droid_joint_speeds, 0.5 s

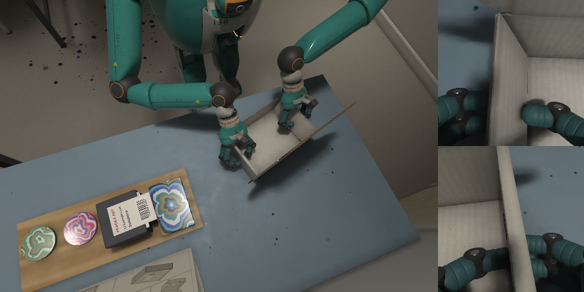R joints 37 35 -36 111 15 -82 138, 532 -163 16, 64 1 -76, 5 -100 3, 5, tips 0 -9 128, 12 13 131, -12 15 131. L joints 89 37 -92 104 -131 77 14, 504 62 31, 50 9 -86, 14 -99 -2, 22, tips 0 18 125, 12 -21 127, -12 -21 126. Torso joints 479. Base. Camera 671 -355 742, -28 20 -94, 47 88 4

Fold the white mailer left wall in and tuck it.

[0.00, 0.00, 0.00, 0.00, 0.00, 0.00, 0.00, 1.00, 0.000, 0.000, 0.000, 0.000, 0.000, 0.000, 0.000, 0.000, 0.000, -0.03, -0.05, -0.13, 0.11, -0.39, 0.19, 0.27, 1.00, 0.000, -0.015, -0.001, 0.000, 0.014, -0.002, 0.000, 0.012, 0.000, 0.000, 0.000, 0.000, 0.000]
